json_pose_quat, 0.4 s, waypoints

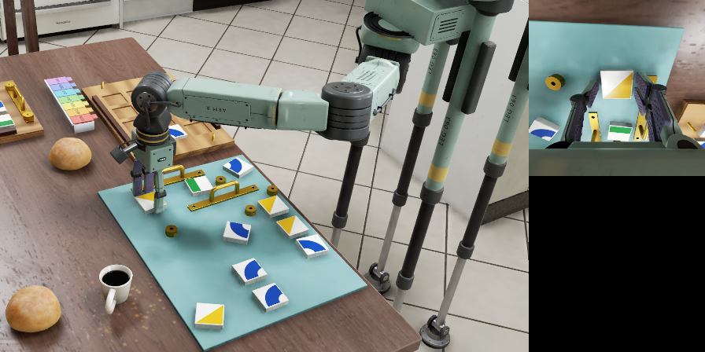R 790 -44 33, 0 0 -100, -2 -100 0, 59. Base. Camera 1369 1023 986, -51 -63 -59, -82 57 11
{"arm": {"position": [0.790, -0.044, 0.033], "rotation": [0.001, 1.000, -0.008, 0.001], "gripper": 0.059}, "base": [0.000, 0.000, 0.000]}

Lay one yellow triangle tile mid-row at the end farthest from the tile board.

{"arm": {"position": [0.790, -0.044, 0.032], "gripper": 0.044}}
